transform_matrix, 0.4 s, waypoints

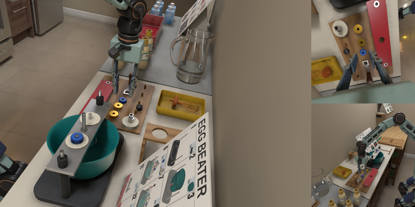R 528 272 883, 0 -1 -100, -100 2 0, 42. Base. Camera 672 -449 1380, -3 81 -59, 98 15 15
matrix: -0.019 -1.000 0.003 0.528 -1.000 0.019 -0.011 0.272 0.011 -0.003 -1.000 0.883; gripper: 0.042
base: 0.000 0.000 0.000

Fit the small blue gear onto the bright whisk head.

matrix: -0.017 -1.000 0.005 0.528 -1.000 0.017 -0.010 0.271 0.010 -0.005 -1.000 0.878; gripper: 0.041
base: -0.001 0.000 0.000
